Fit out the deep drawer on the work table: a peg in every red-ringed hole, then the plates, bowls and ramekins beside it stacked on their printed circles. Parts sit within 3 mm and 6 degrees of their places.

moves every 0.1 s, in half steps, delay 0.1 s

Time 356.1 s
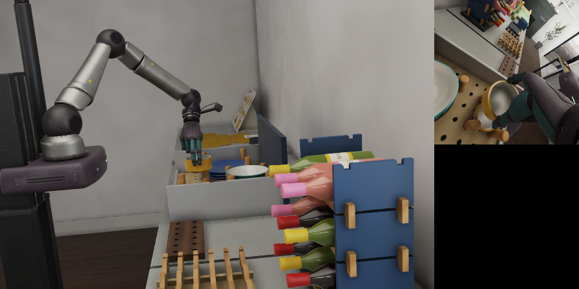C511 R471594655499600499495499400091t515493625i524599625m506599625r490543556l478542551e407487654

R475522518
hold
R494504500
R496500499500500500500
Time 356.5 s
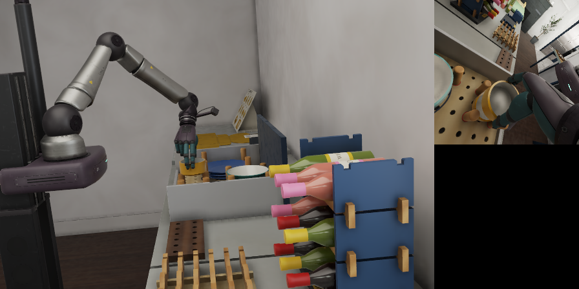C511 R468597657499600500491500400091t515493625i524599625m506599625r490543556l478542551e407488656

hold
R499498499
hold
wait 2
R498514496t499525503i499485502m500486500
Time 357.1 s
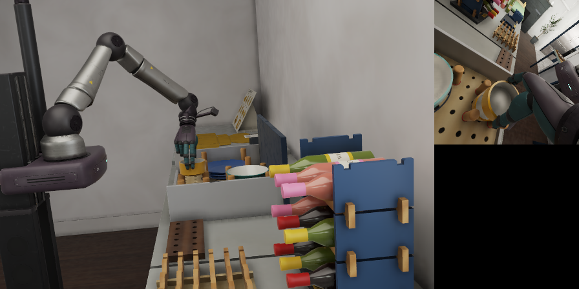C511 R468597657499600499491499400091t515493625i524599625m506599625r490543556l478542551e407489656

R497532494503500500500t499523503i499486502m500487500
R497550494t499522503i499487502
R497558494t500521503m499488500
R498560496t501520503
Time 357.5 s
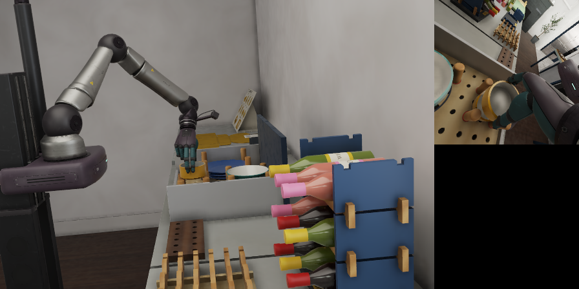C511 R468604657499600500491500400091t514493624i524599625m506599625r490543556l478542551e409492658

R498558496i500488502
R499548499t501519503m500489501
R499536499
R499522499
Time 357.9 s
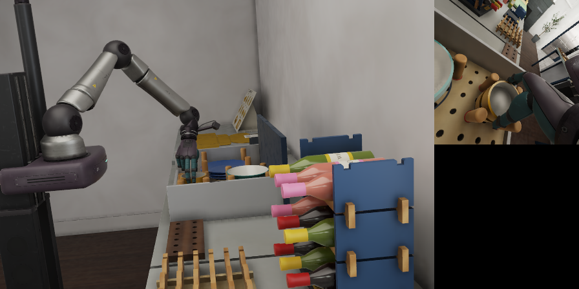C511 R468612657499600500491500400091t514493624i524599625m506599626r490543556l478542551e411497661

R499510499500500500500
hold
hold
hold
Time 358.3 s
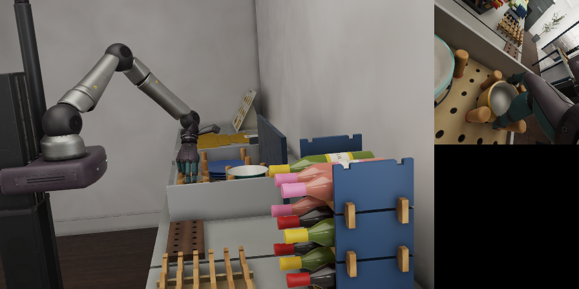C511 R468614657499600500491500400091t514492624i525599626m506599626r490543556l478542551e412498661

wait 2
Rt500509502i500494501m500495500
R497498497t500501500i500499500m500499500
Rt500498499i500502500m500502500
R499494499t500497499i500504500m500504500
R499476499i500504500m500505500
R499456499
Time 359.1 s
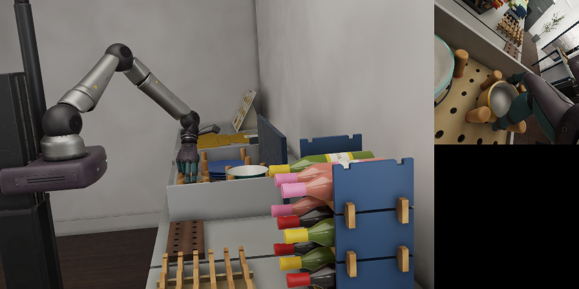C511 R468613657498600500491500400096t514489623i525603625m506602626r490543556l478542551e411498661

R497432497i500502499m500503500r500499502l500499501
R497418497t501500500i499502499r500498504l500499504
R497418497r500498507l500499503
R499430499l501499505
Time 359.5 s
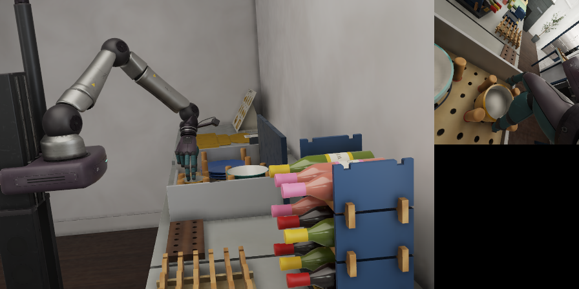C511 R468603657499600500491500400096t515488623i524602626m506605626r490541558l478541553e408491657

R499454499
Rm500501499r500500502l500500503
Rr500500502l500500502
Rr500500502
